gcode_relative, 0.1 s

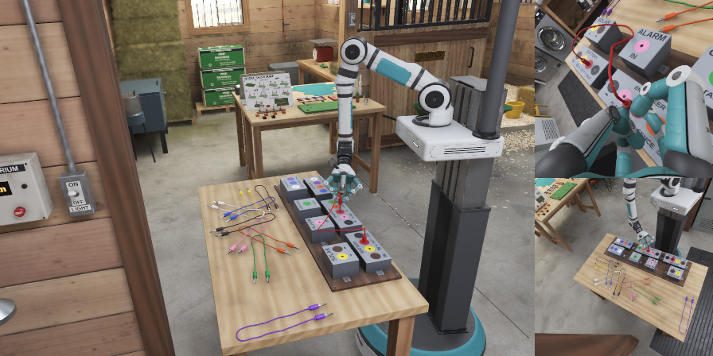R 423 67 109, 20 77 -60, -7 -60 -80, 26, tips 0 28 100, 26 -8 108, 17 11 148, -8 11 146, -26 -9 108. Base. Camera 729 1512 891, 0 -91 -42, -100 3 -5

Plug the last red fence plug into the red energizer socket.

G91 G1 X-0.7 Y-0.5 Z-0.7 A0.9 B-0.4 C0.0 S10.8
